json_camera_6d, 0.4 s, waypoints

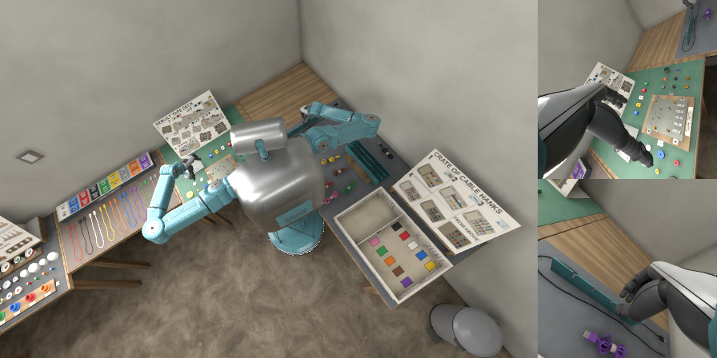R 231 -371 1548, 18 38 91, -46 -79 42, 13, tips 15 32 124, 21 60 125, 4 61 125. L -400 -58 1375, 17 37 91, -12 93 -35, 96, tips 15 12 123, 21 -106 124, 4 -106 125. Base. Camera 1450, -17 -37 -91
{"right": {"position": [0.231, -0.371, 1.548], "rotation": [-0.872, 0.488, -0.030, -0.455, -0.788, 0.415], "gripper": 0.013, "thumb": [0.015, 0.032, 0.124], "index": [0.021, 0.060, 0.125], "middle": [0.004, 0.061, 0.125]}, "left": {"position": [-0.400, -0.058, 1.375], "rotation": [0.978, 0.047, -0.204, -0.118, 0.929, -0.352], "gripper": 0.096, "thumb": [0.015, 0.012, 0.123], "index": [0.021, -0.106, 0.124], "middle": [0.004, -0.106, 0.125]}, "base": [0.000, 0.000, 0.000]}

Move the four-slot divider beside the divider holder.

{"right": {"position": [0.231, -0.372, 1.547], "rotation": [-0.876, 0.481, -0.030, -0.449, -0.793, 0.411], "gripper": 0.013, "thumb": [0.014, 0.032, 0.124], "index": [0.021, 0.060, 0.125], "middle": [0.004, 0.061, 0.126]}, "left": {"position": [-0.399, -0.058, 1.375], "rotation": [0.978, 0.047, -0.204, -0.118, 0.928, -0.354], "gripper": 0.096, "thumb": [0.015, 0.012, 0.123], "index": [0.021, -0.106, 0.124], "middle": [0.004, -0.106, 0.125]}, "base": [0.005, -0.010, 0.075]}
